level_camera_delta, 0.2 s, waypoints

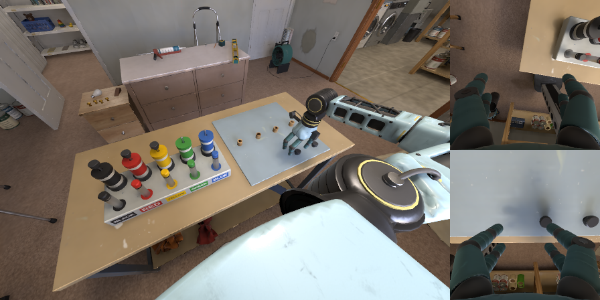R 303 498 409, 0 100 0, 90 0 43, 67, tips 18 -42 131, 19 42 131, -19 42 131, -19 -42 131. L -521 269 33, 0 100 0, 81 0 58, 112, tips 19 66 131, 19 -66 131, -19 -66 131, -19 66 131. Base. Head -35 52. Camera 593, 0 79 62, 100 0 0

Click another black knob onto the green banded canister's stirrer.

R544530508501500499499t500500500i500500500m500500500r500500500 L500500500500500500500 B500500500
